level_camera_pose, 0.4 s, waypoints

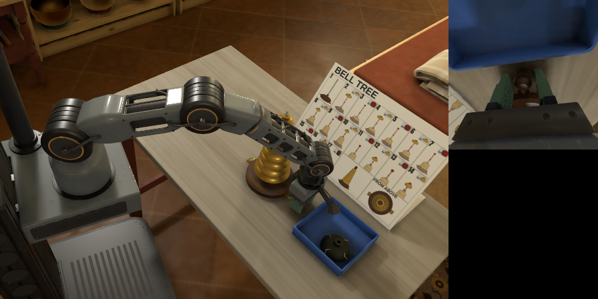R 299 963 683, 0 100 1, -73 0 -68, 39. Base. Camera 1734, 6 74 67, 100 -8 0
R575741421500600501427500432039 B500500500

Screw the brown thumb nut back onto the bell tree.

R575743421500600501427500432019
